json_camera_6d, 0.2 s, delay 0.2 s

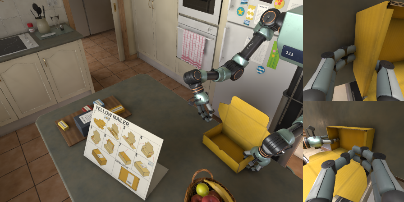R 302 91 1125, 40 91 10, -44 10 89, 0, tips 0 -5 145, 12 5 146, -12 4 146. L 478 311 1054, -9 60 79, -53 -70 47, 5, tips 0 21 146, 12 -2 143, -12 -1 143. Base. Camera 942, -4 -78 -63
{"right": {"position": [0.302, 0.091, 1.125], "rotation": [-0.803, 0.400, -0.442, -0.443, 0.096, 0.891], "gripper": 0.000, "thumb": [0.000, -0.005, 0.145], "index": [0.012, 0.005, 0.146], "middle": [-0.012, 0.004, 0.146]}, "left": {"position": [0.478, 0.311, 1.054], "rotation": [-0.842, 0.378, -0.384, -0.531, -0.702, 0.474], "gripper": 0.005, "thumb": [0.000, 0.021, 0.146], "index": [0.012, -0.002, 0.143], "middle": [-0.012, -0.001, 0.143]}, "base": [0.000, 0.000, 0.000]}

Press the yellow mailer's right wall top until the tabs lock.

{"right": {"position": [0.302, 0.091, 1.125], "rotation": [-0.803, 0.400, -0.442, -0.443, 0.096, 0.891], "gripper": 0.000, "thumb": [0.000, -0.003, 0.144], "index": [0.012, 0.004, 0.146], "middle": [-0.012, 0.004, 0.146]}, "left": {"position": [0.476, 0.306, 1.053], "rotation": [-0.842, 0.390, -0.373, -0.532, -0.714, 0.454], "gripper": 0.025, "thumb": [0.000, 0.029, 0.146], "index": [0.012, -0.018, 0.145], "middle": [-0.012, -0.018, 0.145]}, "base": [0.000, 0.000, 0.000]}
